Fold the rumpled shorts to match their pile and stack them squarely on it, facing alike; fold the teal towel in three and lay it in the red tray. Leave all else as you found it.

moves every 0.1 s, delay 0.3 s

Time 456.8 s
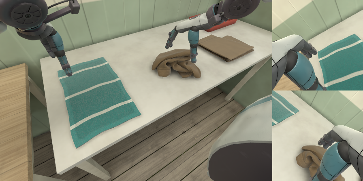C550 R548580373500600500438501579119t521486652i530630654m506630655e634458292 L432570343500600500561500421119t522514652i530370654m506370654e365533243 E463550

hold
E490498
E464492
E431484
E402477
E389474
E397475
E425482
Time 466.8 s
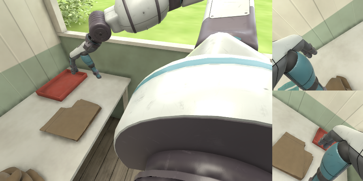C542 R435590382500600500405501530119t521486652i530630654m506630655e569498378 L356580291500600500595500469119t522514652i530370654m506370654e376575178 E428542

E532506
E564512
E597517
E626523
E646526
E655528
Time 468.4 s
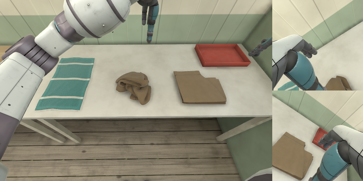C555 R625586341500600500498500600119t521486652i530630654m506630655e663494213 L514576388500600500501500400119t522514652i530370654m506370654e413570333 E500555

hold
R493501501500499500500t500502501i500498501m500497500 L494501500500501500500t500498501i500502501m500503500
R485502501500498500500t500506501i500494501m500494500 L486503500500503500500t500494501i500506501m500506500
R474503502500497500500t500509501i500491501m500491500 L476505500500505500500t500491501i500509501m500509500
R466503503500496500500t500510501i500490500m500490500 L468507501500506500500t500490501i500510500m500510500
R458506503500495500500t500510500i500490500m500489500 L462509500500508500500t499490500i500510500m500511500
R455508503500494500500t500511500i500490500m500489500 L459511500499509500500t499489500i500510500m500511500
R453510504500493500500t500511500i500490500m500489500 L459512500499509499500t500489500i500510500m500511500e457506476
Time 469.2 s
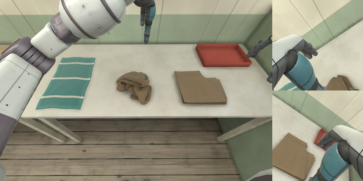C555 R619586341500600500496500600111t521492653i530623655m506624654e664496214 L509577388500600500496500400111t522508653i530377655m506376654e407571331 E500555

R455510504500493500500t500511500i500490500m500489500 L462513501500509499500t500490500i500510500m500511500e459505476
R463510503500495500500t500511500i500490500m500489500 L469512501500508500500t501492500i500504500m500503500e468504479
R471509502500496500500t500502500i500499500m500499500 L476510500500506500500t500501500i500500499m500501500
R477507502500497500500t500514499i500491499m500496499e503577518 L481507500500505500500t500501500i500502500m500502500
R476510501500496501500t500499500i500498500m500498500 L480511499499505500500t500496500i500503500m500502500
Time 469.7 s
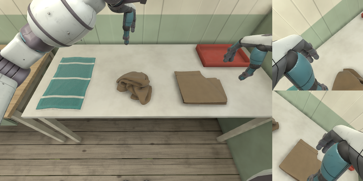C555 R597590342500600500486500599077t522509653i530607655m506607654e670515226 L489582388500600500481500402078t521491653i530393655m506393654e387575320 E500555

R469510503500495500500t500502500i500496500m500495500 L477512500499507500500t501482499i500511500m500506499
R464512503500495499500t500507499i500494500m500496500 L472513501500508500500t500499500i500501500m500501500
R460515504500495499500t500501500i500499500m500499500 L470517501500508500500t499504500i500498500
R458516504500494500500i500501500 L470518500500509499500t499508500
R458518503500493500500e474555535 L471520500500509499500
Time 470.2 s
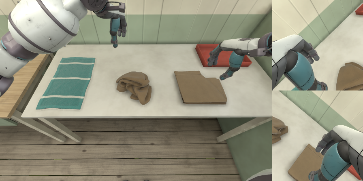C555 R582595344500600500479500598062t521517653i530599655m506600654e670553238 L477588388500600500470500405066t522484653i530399655m506397654e375577311 E500555

R459518503500493500500 L472520500500509500500
R460519504500494500500 L474521500500509500500
R461519504500494500500 L476520500500509500500
R461521503500494500500 L477523500499509500500
R461521503500494500500 L479523500500510500500e486499483
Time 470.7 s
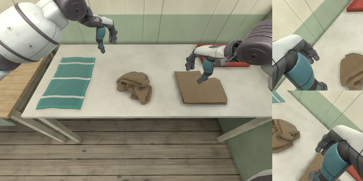C555 R562603345500600500468500595060t521518653i530598655m506599654e659584255 L463597387500600500455500411070t521487653i530397655m506397654e364579298 E500555

R462521504500494500500 L481522500500510500500
R463522504500493500500 L483523500500509499500
R463522503500493500500 L486524500500509499500
R464523503500494500500 L487524500500509500500
R464523503500493500500 L489524499500510500500
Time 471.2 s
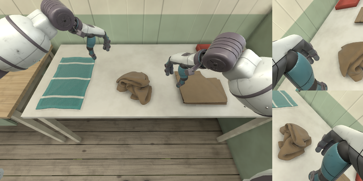C555 R541614347500600500458500591060t521518653i530598655m506599654e645600268 L451608388499600500440500420070t521487653i530397655m506397654e356580289 E500555

R465524503501492500500 L489525498499511500500
R466526503501491500500 L491527496500512500500
R467528503500491501500 L491529493500513500500
R469531504500491501500 L493532490500513500500
R470532503500491501500 L493532489500512500500
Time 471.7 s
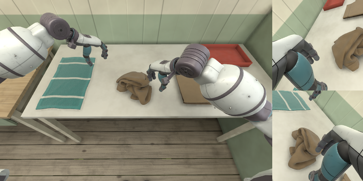C555 R523626348501600500447501585060t521518653i530598655m506599654e631611276 L445621387500600500427500432070t521487653i530397655m506397654e354582284 E500555

R472531503500491500500 L495531489500511500500
R476528503501492500500 L496527490499510500500
R482522502501494500500 L498521492499508500500
R488516501500496501500 L500515494500506500500
R494508500500498501500 L500508497
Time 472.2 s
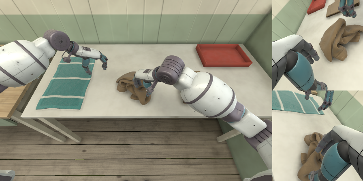C555 R506641350500600499434501575060t521518653i530598655m506599654e620619279 L441637382500600500414500449070t521487653i530397655m506397654e353587279 E500555

hold
L500500500
R500500500
Rt500501500i500499500m500499500
R497500500500502500500t500504500i500496500m500496500
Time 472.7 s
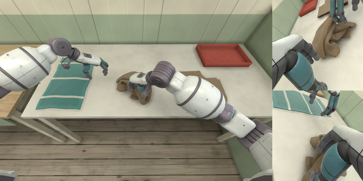C555 R500648350500600500429500570060t521518653i530598655m506599654e617622280 L440643380500600500410500457070t521487653i530397655m506397654e353589278 E500555

R494500499500505500500t500506500m500498500
R490501497500508500500t500501500i500499500
R487502496500510500500t500500499i500499500
R484503496500513500500t500499500m500498500
R484504497500515500500
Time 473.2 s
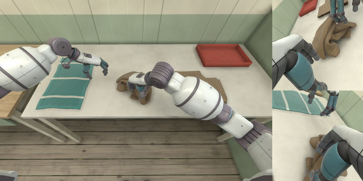C555 R499648350500600500432500574053t521522653i530595655m506596654e615623279 L440643380500600500410500457070t521487653i530397655m506397654e353589278 E500555

R484506497501516500500
R486507498501516499500
R489508498500516499500
R491510499500516500500
R492511499501516500500e479512494
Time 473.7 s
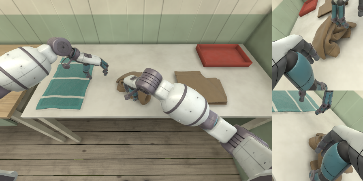C555 R491651348499600500453500588053t521521653i530594655m506594654e604631278 L440643380500600500410500457070t521487653i530397655m506397654e353589278 E500555

R494511500501516499500e480511494
R496512500500516499500e480510493
R498514500500515500500
R500517503500513500500
R502520506500511499500
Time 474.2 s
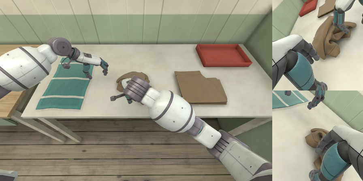C555 R487656348500600500480500598053t521521653i530594655m506594654e592639275 L440643380500600500410500457070t521487653i530397655m506397654e353589278 E500555

R506516510500507499500
R508509513501503500500
R511504514
R512502514
R511501512500500500500
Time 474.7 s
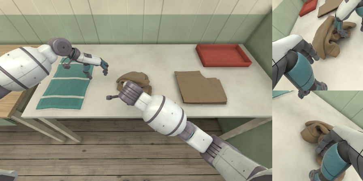C555 R488664351500600499499501600053t521521653i530594655m506594654e585643271 L440644380500600500410500457070t521487653i530397655m506397654e353589278 E500555

R508501509
R505500505
hold
hold
Rm500501501
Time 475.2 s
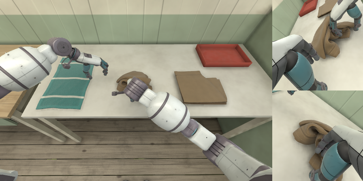C555 R493665357500600500499500600052t521521653i530594655m506594654e588642272 L440644380500600500410500457070t521487653i530397655m506397654e353589278 E500555

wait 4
Rm499500500
hold
R500500501
Rm500500499
hold
hold
Rm500501500
hold
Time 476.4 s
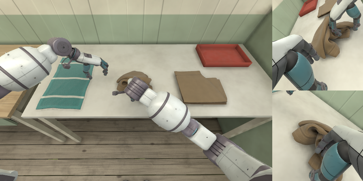C555 R493665357500600500499500600052t521521653i530594655m505594654e589642272 L440644380500600500410500457070t521487653i530397655m506397654e353589278 E500555

hold
Rm501501501
hold
Rm500501501
Rm500501500
hold
hold
hold
hold
hold
Rm499501500
hold
hold
hold
hold
hold
hold
hold
Rm501500500
hold
hold
hold
hold
hold
Rm499500500
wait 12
Rm501500500
hold
hold
Rm500501500
hold
hold
Rm499501500
hold
hold
hold
hold
R499501498
R499503496
R499504495
R499504496
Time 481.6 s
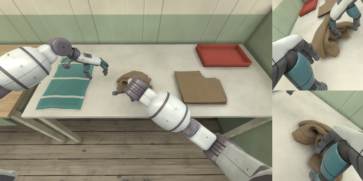C555 R493665357500600500499500600053t521521653i530594655m506594654e589642272 L440644380500600500410500457070t521487653i530397655m506397654e353589278 E500555

R499504497
R499505498
R500505499m500499500e502499501
R500505500
R501505501
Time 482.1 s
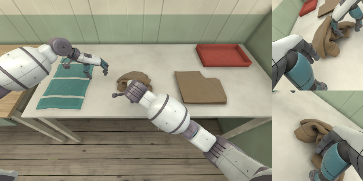C555 R493667355500600500499500600053t521521653i530594655m506595654e589642270 L440644380500600500410500457070t521487653i530397655m506397654e353589278 E500555

R501505501
R501505501
R500506501
R500506500
R500506500m501500501
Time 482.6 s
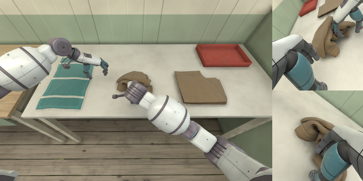C555 R493669355500600500499500600053t521521653i530594655m506594654e589642270 L440644380500600500410500457070t521487653i530397655m506397654e353589278 E500555

R500506500
R500506500
R500499500m500502501
R500499500
hold
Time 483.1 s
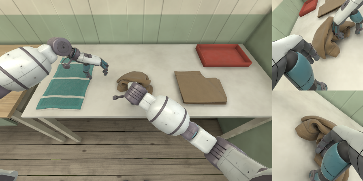C555 R493672356500600501499499600052t521521653i530594655m506593654e589643269 L440644380500600500410500457070t521487653i530397655m506397654e353589278 E500555

Rm499502500
Rm499502500
hold
hold
hold
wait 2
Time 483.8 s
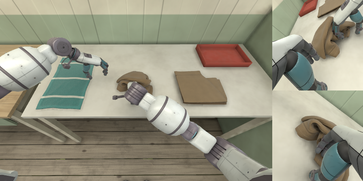C555 R493671356500600500499500600053t521521653i530594655m506594654e589643269 L440644380500600500410500457070t521487653i530397655m506397654e353589278 E500555

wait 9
Rm500502501
hold
hold
hold
hold
R500502500m500501500
hold
R500502500
R500502500
R500503500
Rt500501500i500499500m500501500
Rt500506500i500496500m500498500
Rt500502500i500498500m500499500
Rt500504499i500497499
Rt501511498i500493499m500496500
Rt500502500i500498500m500498501
